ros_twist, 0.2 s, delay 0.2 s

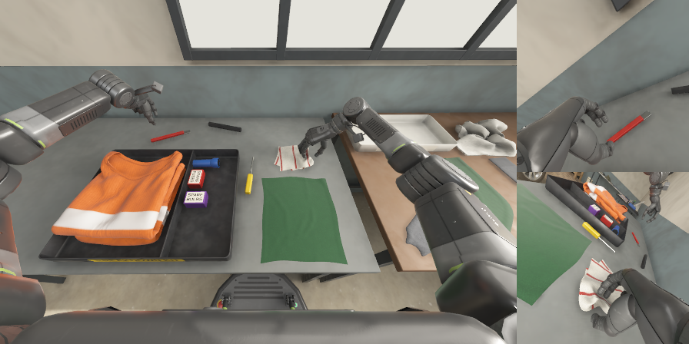R 582 -215 35, 0 3 -100, 0 100 3, 36, tips 15 21 124, 23 72 125, 6 73 125, -10 40 66, -22 39 60. L 667 411 151, 14 4 -99, -93 -33 -14, 34, tips 15 -22 124, 24 -71 125, 6 -71 125, -10 -41 66, -22 -39 59. Base. Head 0 50. Camera 95 1 561, 60 0 -80, 0 -100 0

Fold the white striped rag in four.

right_twist: {linear: {x: 0.031, y: -0.019, z: 0.106}, angular: {x: -0.01, y: 0.00, z: -0.31}}
right_gripper: {position: 0.036}
right_thumb: {thumb_x: 0.000, thumb_y: 0.000, thumb_z: 0.000}
right_index: {index_x: 0.000, index_y: 0.000, index_z: 0.000}
right_middle: {middle_x: 0.000, middle_y: 0.000, middle_z: 0.000}
right_ring: {ring_x: 0.000, ring_y: 0.000, ring_z: 0.000}
right_little: {little_x: 0.000, little_y: 0.000, little_z: 0.000}
left_twist: {linear: {x: 0.000, y: -0.002, z: 0.001}, angular: {x: 0.00, y: 0.00, z: 0.00}}
left_gripper: {position: 0.034}
left_thumb: {thumb_x: 0.000, thumb_y: 0.000, thumb_z: 0.000}
left_index: {index_x: 0.000, index_y: 0.000, index_z: 0.000}
left_middle: {middle_x: 0.000, middle_y: 0.000, middle_z: 0.000}
left_ring: {ring_x: 0.000, ring_y: 0.000, ring_z: 0.000}
left_little: {little_x: 0.000, little_y: 0.000, little_z: 0.000}
cmd_vel: {linear: {x: 0.000, y: 0.000}, angular: {z: 0.00}}
head: {pan: 0.00, tilt: 0.00}
